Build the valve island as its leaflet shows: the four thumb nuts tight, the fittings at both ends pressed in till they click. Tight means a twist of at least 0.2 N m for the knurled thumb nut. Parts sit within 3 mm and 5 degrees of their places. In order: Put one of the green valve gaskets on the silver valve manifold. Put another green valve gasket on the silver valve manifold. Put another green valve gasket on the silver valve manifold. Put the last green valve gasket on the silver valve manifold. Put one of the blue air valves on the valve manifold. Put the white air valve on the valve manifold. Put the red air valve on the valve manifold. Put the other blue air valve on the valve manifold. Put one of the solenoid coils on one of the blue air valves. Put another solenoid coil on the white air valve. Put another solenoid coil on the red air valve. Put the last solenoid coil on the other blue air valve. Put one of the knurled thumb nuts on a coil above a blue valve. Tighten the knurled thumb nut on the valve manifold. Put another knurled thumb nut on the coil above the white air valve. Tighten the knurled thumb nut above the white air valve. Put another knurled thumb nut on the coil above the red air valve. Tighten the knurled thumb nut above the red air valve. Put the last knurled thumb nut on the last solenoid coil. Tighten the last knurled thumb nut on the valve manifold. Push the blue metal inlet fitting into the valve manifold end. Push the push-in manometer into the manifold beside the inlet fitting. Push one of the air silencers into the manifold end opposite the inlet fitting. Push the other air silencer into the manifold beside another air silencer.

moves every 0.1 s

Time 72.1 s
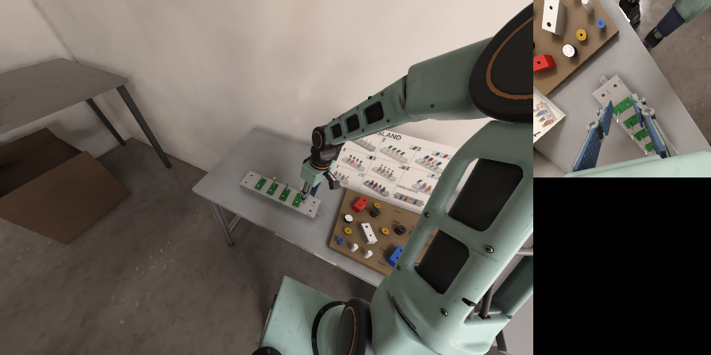C550 R543644347500600501426501433041e557511287 E524550

R547500470499468500500
R548500470499468499500
R549500470499467499500
R548501470499468499500e521497474
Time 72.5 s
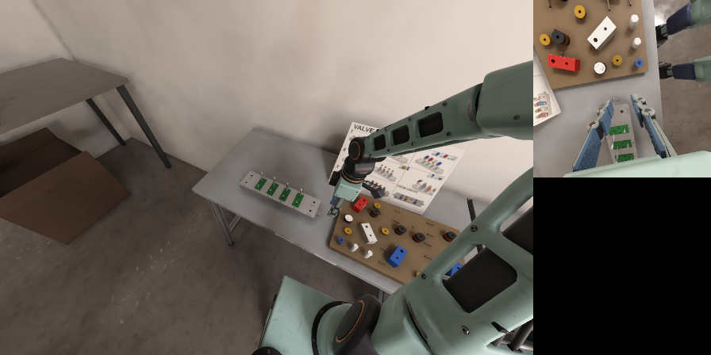C550 R564643334499600501465501406041e566508276 E524550

R549501469499467499500e521498474
R549500469499467499500
R548500470500468499500
R548500469499468500500
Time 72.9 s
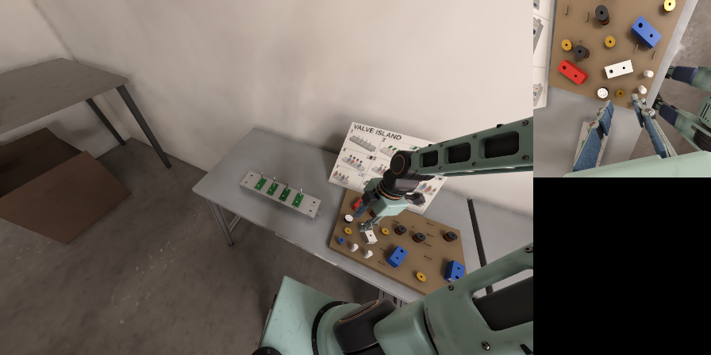C550 R582644322499600501507501400041e574507264 E524550

R548501469499468500500
R549504469499469499500
R547509471500473499500
R545514472500476499500
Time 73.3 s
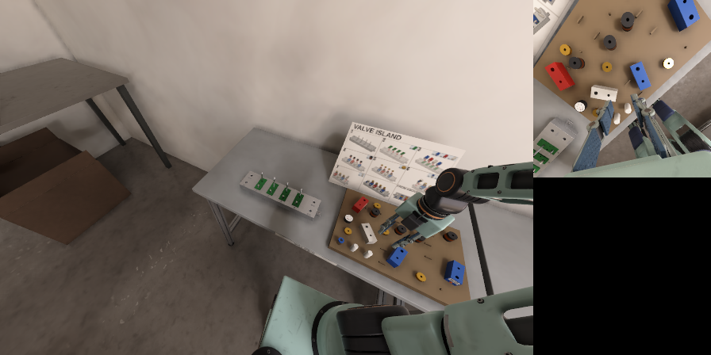C550 R603645309499600500550501413041e584510254 E524550

R538519476499484499500
R530522482499491499500
R519519489500496499500
R511514493
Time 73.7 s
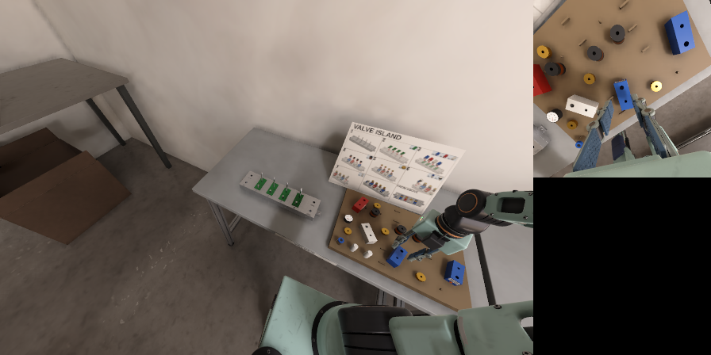C550 R616654301498600500564501423041e594516250 E524550

R505507497
hold
hold
hold
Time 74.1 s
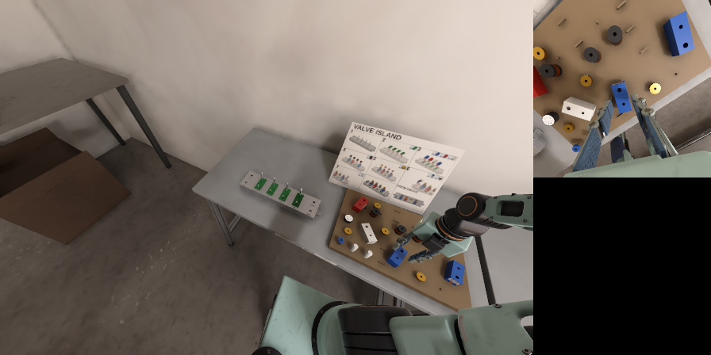C550 R617656300499600500564501423041e595517250 E524550

hold
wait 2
R500507500
R500514500
R500519500
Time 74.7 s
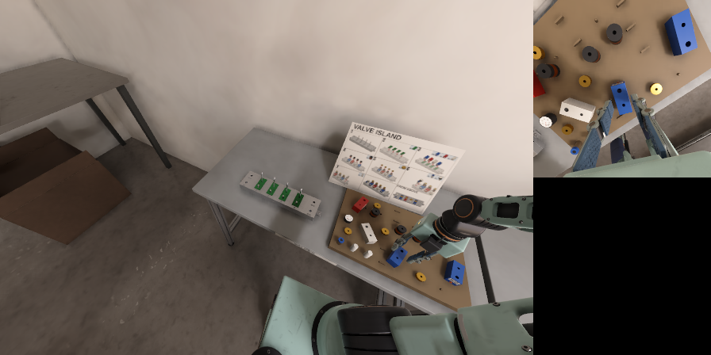C550 R617659300499600500564500423041e597518251 E524550

R500519500
R500516500
R500512500
R500506500
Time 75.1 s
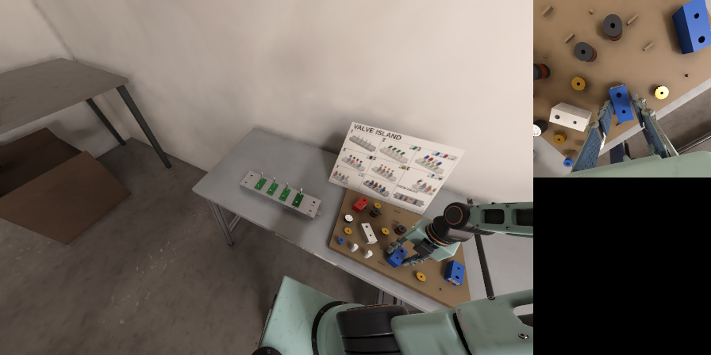C550 R617666300499600500564500423041e601522255 E524550

R500502500
hold
hold
R500500500500500500480
hold
